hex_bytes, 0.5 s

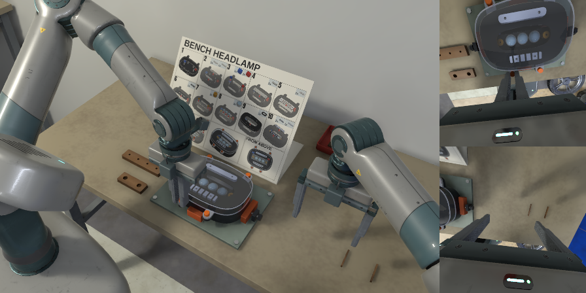R 248 725 497, -1 100 0, 85 1 -53, 128. L -84 773 602, 0 100 0, 84 0 -54, 12. Camera 840, 1 70 72, 100 -2 0

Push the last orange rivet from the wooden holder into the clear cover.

8017FF80080080080000F80180A7E48027F27FDCB3
